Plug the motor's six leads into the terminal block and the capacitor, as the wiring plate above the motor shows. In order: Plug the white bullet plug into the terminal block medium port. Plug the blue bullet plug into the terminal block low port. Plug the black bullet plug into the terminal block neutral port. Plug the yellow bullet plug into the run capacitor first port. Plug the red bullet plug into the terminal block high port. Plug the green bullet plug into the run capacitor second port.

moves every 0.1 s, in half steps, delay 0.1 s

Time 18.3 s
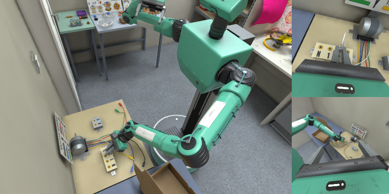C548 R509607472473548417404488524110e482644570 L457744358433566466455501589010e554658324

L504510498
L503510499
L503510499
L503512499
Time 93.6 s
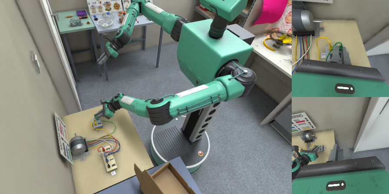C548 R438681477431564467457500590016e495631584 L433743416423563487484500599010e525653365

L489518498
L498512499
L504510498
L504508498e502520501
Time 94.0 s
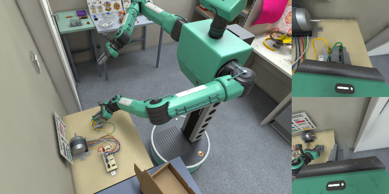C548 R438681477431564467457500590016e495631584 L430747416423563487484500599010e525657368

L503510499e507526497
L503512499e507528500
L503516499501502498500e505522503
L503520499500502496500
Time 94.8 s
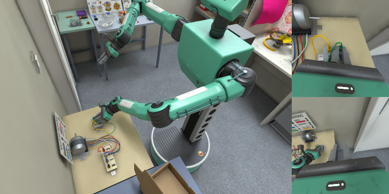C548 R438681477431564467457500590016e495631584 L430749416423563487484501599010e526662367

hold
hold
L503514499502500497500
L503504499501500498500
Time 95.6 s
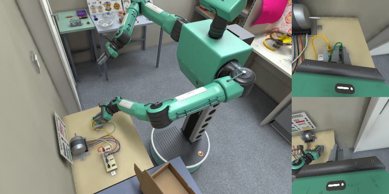C548 R437681477431565467457500590016e495631584 L430749416423563488484500599010e526662366

hold
hold
L503494499499500502510
L503494499499500502506
hold
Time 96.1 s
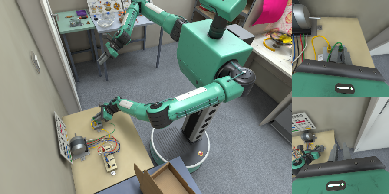C548 R438681477431564467457500590016e495631584 L430749416423563487484501599018e526662367

hold
hold
hold
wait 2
L512492500
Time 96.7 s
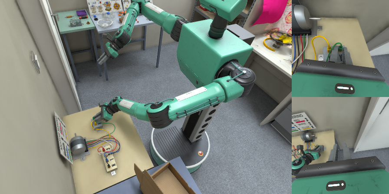C548 R438681477431564467457500590016e495631584 L430749416423563487484501599016e526661367

L522482502
L537468501
L550456498
L563446485
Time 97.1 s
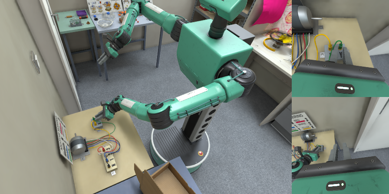C548 R438681477431564467457500590016e495631584 L435745416423563487484501599016e527659363

L567442468
L567442457
L565444451e530448436
L559450454
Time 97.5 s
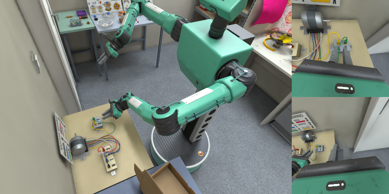C548 R438681477431564467457500590016e495631584 L448734411423563487484501599016e531649350

L550456460
L537468471
L525480482
hold
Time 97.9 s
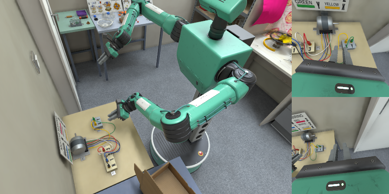C548 R438681477431564467457500590016e495632585 L459724402423563487484500599016e538640339

L506496499
hold
hold
hold
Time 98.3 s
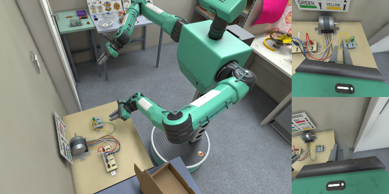C548 R438681477431564467457500590016e495632585 L460723402423563487484501599016e539639338

hold
L501498498
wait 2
L504498498
hold
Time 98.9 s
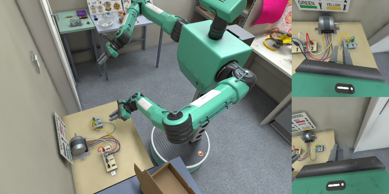C548 R438681477431564467457500590016e495632585 L460723401423563487484501599016e539639338

hold
hold
hold
hold
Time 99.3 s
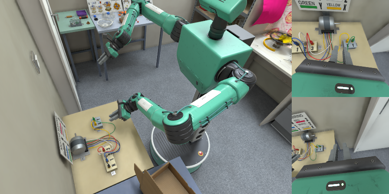C548 R438681477431564467457500590016e495632585 L460723401423563487484501599016e539639338

hold
hold
hold
hold
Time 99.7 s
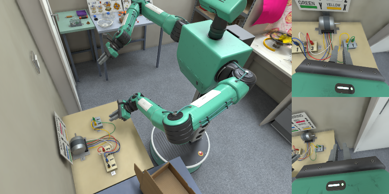C548 R438681477431564467457500590016e495632585 L460723401423563487484501599016e539639338

done
